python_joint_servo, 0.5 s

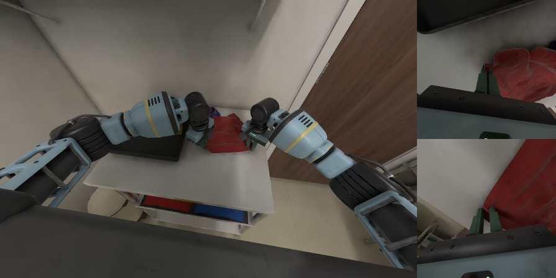R joints 85 17 -62 72 58 -97 78, 580 -121 13, 1 0 -100, 53 85 1, 14. L joints 94 23 -78 87 70 -88 -57, 541 87 43, 6 -6 -100, 88 -47 8, 2. Torso joints 431. Base. Head 8 50. Camera 176 11 517, 64 9 -76, 15 -99 0
right.servo_j([1.481, 0.301, -1.090, 1.260, 1.008, -1.686, 1.358])
right.gripper.move(0.014)
left.servo_j([1.646, 0.405, -1.365, 1.520, 1.229, -1.536, -0.991])
left.gripper.move(0.002)
torso.move(0.431)
base.move(0.000, 0.000, 0.000)
head.move(0.146, 0.867)

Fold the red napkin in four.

right.servo_j([1.480, 0.297, -1.092, 1.244, 1.009, -1.683, 1.349])
right.gripper.move(0.009)
left.servo_j([1.647, 0.404, -1.365, 1.517, 1.229, -1.536, -0.993])
left.gripper.move(0.000)
